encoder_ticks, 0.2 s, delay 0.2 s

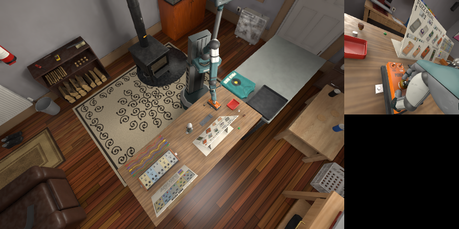R joints 18 26 131 -15 12, 517 -126 48, 6 11 -99, 89 -46 0, 19, tips 17 23 107, 16 71 109, 5 43 74. Torso joints 640. Base. Camera 1135 -806 1551, -41 12 -90, 42 90 -7
2252,2348,3538,1880,2182,19,17,23,107,16,71,109,5,43,74,640,0,0,2048

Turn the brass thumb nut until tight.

2249,2348,3541,1876,2184,17,17,24,106,16,69,107,7,44,74,640,0,0,2048
